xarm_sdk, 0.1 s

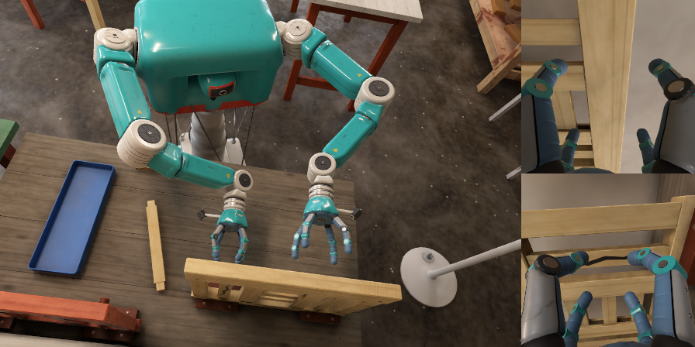R 648 -65 150, 94 -33 -6, 21 71 -67, 64, tips 0 -38 123, 38 0 123, 0 39 123, -38 0 123. L 721 122 317, 94 -35 1, 24 66 71, 117, tips 0 66 123, 66 0 123, 0 -65 123, -65 0 123. Base. Camera 857 -154 1026, -43 24 -87, 25 96 14
right.set_servo_cartesian([648.3, -65.5, 150.3, -95.3, 47.8, -113.5])
right.set_gripper_position(430)
right.move_thumb(0.0, -38.3, 123.1)
right.move_index(38.2, 0.0, 123.3)
right.move_middle(0.0, 38.8, 123.1)
right.move_ring(-38.2, 0.0, 123.3)
left.set_servo_cartesian([721.4, 122.1, 316.7, 89.5, 45.0, 69.3])
left.set_gripper_position(789)
left.move_thumb(0.0, 65.5, 123.3)
left.move_index(65.5, 0.0, 123.0)
left.move_middle(0.0, -64.9, 123.3)
left.move_ring(-65.2, 0.0, 123.5)
base.move(0.0, 0.0, 0.0)

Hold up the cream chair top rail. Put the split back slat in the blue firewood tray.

right.set_servo_cartesian([649.2, -62.2, 154.2, -90.0, 45.0, -109.1])
right.set_gripper_position(429)
right.move_thumb(0.0, -38.2, 123.0)
right.move_index(38.3, 0.0, 123.2)
right.move_middle(0.0, 38.5, 123.1)
right.move_ring(-38.3, 0.0, 123.2)
left.set_servo_cartesian([721.3, 121.9, 316.7, 89.5, 45.0, 69.3])
left.set_gripper_position(790)
left.move_thumb(0.0, 65.4, 123.3)
left.move_index(65.0, 0.0, 123.5)
left.move_middle(0.0, -65.9, 123.7)
left.move_ring(-65.5, 0.0, 123.4)
base.move(-0.1, 0.0, 0.0)
